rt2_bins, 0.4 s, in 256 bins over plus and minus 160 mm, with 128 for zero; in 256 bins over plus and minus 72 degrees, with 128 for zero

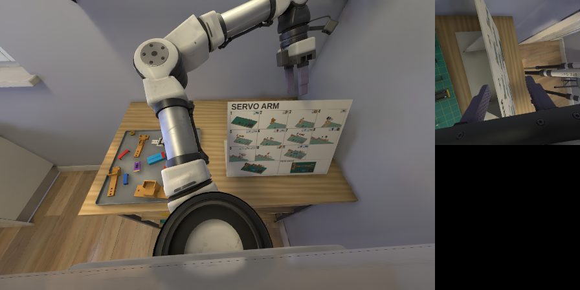R 624 -268 309, -49 -25 -84, -87 2 50, 60. Base. Head -3 54. Camera 243 -4 570, 58 -3 -81, -6 -100 0

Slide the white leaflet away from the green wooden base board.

0 126 127 105 125 127 128 115 128 128 128 128 128
